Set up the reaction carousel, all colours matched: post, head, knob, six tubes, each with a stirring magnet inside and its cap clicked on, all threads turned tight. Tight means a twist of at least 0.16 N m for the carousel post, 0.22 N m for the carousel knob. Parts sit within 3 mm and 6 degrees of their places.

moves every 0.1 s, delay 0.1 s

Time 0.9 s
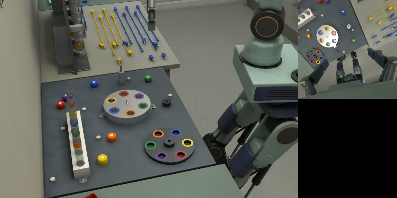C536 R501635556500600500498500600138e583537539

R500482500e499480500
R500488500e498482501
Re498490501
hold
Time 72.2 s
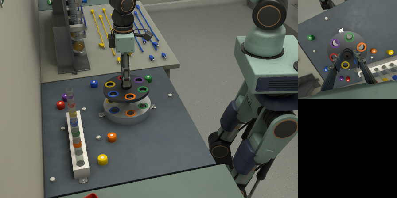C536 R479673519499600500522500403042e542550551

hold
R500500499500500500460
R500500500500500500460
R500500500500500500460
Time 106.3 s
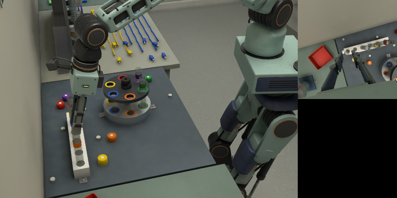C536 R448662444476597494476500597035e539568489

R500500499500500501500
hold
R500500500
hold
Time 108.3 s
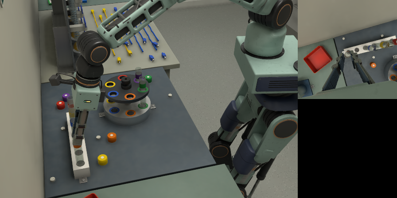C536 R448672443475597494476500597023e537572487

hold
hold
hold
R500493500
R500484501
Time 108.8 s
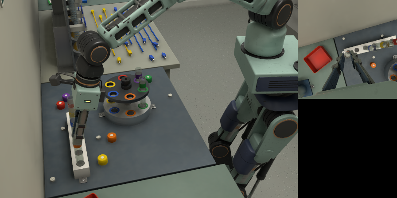C536 R448672443475597494476500597023e537572487

R501470502
R503461505
R510459517
R517464531
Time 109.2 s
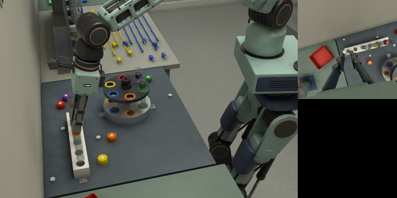C536 R449659445475597494476500597023e540566489

R523472540
R526478545
R527484547
R527487548
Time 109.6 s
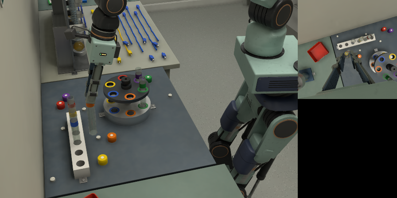C536 R459647462474596493476500597023e550549500

R527490548
R527492549
R527492549
R527493547
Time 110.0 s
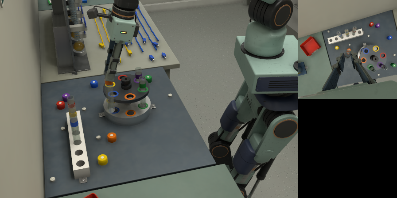C536 R471643483474596493476500597023e563537513

R526495545
R523498541
R516502528
R509504516
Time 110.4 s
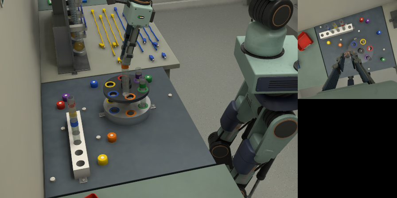C536 R482641502474596493476500597023e574531523

R503503507
R501502503
hold
hold
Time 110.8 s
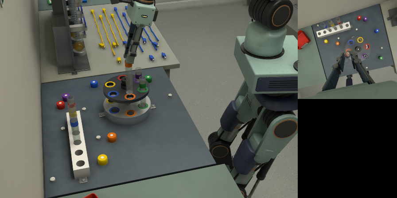C536 R484642505475597494476500597023e576530525

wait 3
R500504499
R500509498
R500514499
R500517499
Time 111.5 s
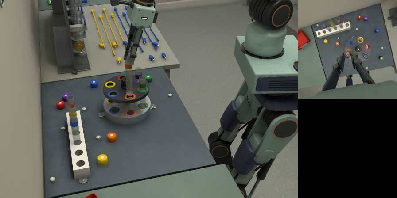C536 R483644505475597494476500597023e575530525

R501524500
R500530500
R499533500
R500532500
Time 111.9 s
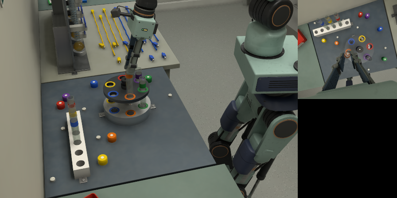C536 R484654504475597494476500597023e570532522

R500527500
R501524500e487508492
R500517500
R500512500
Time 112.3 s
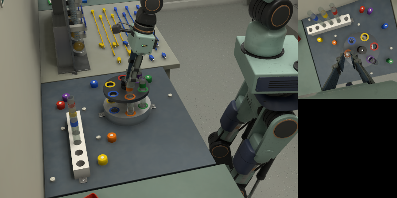C536 R483667504475597494476500597023e562536520

R500506500
hold
hold
hold
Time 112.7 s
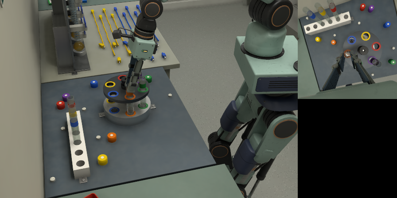C536 R484670504475597494476500597023e560537519

R500500500500500500512
hold
hold
hold
hold
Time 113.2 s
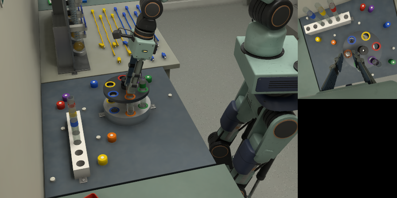C536 R484670504475597494476500597035e560537519

hold
R500494500
R499487500
R493482498
R484481495500500499500
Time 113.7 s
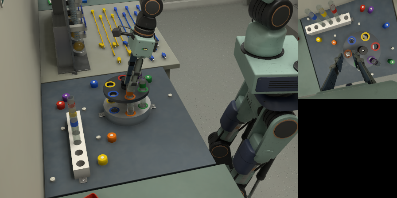C536 R483667504475597494476500597035e562536519

R469484490500500498500
R457490486501500498500
R451495485501500497500
R450496484
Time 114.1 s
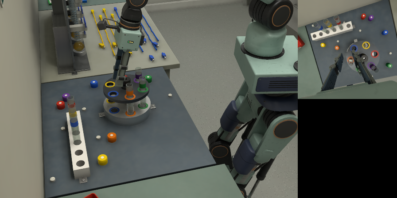C536 R471661501477597495476500597035e557539517

R450498485500500498500
R450499484500500498500
R451502484500500499500
R457503486500500500500
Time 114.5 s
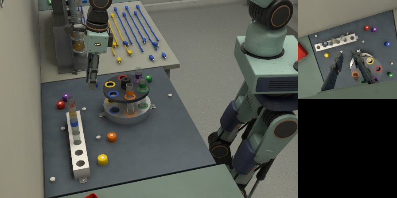C536 R449660494482598496476500597035e540553512

R472505491500500500500
R484505495
R492504497
hold
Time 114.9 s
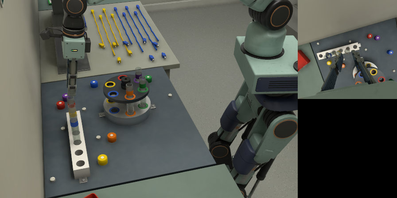C536 R436662490484599496476500597035e530565510

R499500500
hold
hold
hold
hold
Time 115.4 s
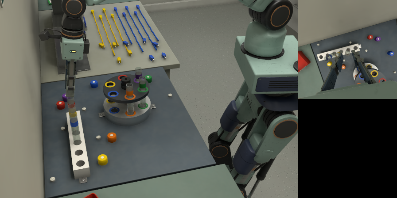C536 R435663490483598496476500597035e530566510

R500505500
R500511499
R500518499
R500520500
R500518500
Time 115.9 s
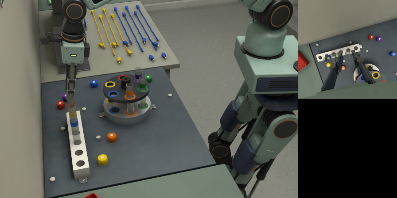C536 R435667489483598496476500597035e529567509

R499512500
R500507500
hold
hold
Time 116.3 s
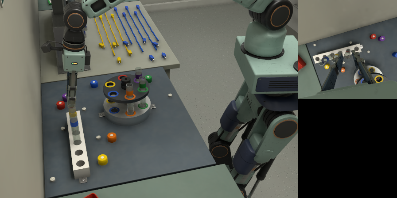C536 R435673489483598496476500597035e527570509

R500499500500500500465
R500500500
hold
hold
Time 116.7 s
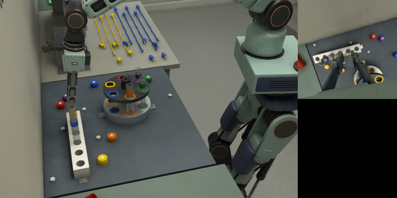C536 R435673489483598496476500597023e527570509

hold
hold
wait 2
R500494500
R500486500
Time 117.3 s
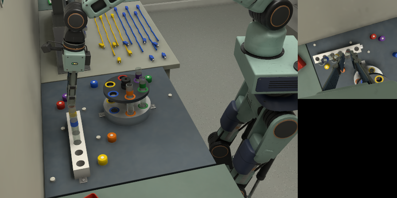C536 R435673489483598496476500597023e527570509

R500472500
R502463502
R507456508
R513457516
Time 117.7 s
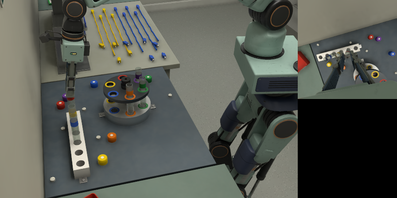C536 R436662490483598496476500597023e530565510

R521463524
R527470531
R532478535
R533484537
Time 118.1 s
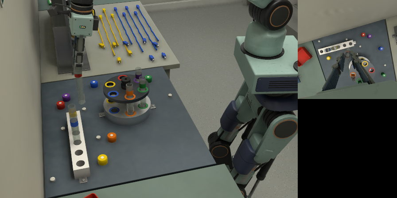C536 R444646499482598496476500597023e541551516

R534489538
R534491539
R534494539
R534496538
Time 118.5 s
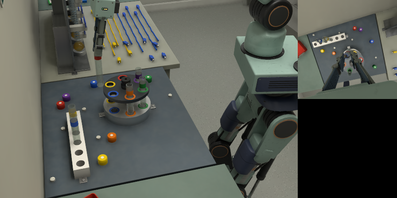C536 R459640516482598496476500597023e554540524

R532500536
R528503532
R517507521
R509508510
